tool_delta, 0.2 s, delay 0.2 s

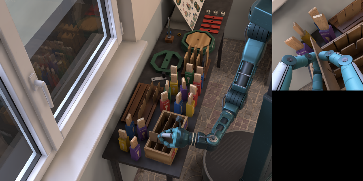R -4 1382 968, -79 46 41, 58 78 23, 1, tips 0 -9 150, 10 6 152, -5 3 151. Base. Camera 1527, -7 73 68, 100 9 0

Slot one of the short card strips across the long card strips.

R499502501500500500499t500506497i487493492m511494493 B500500500
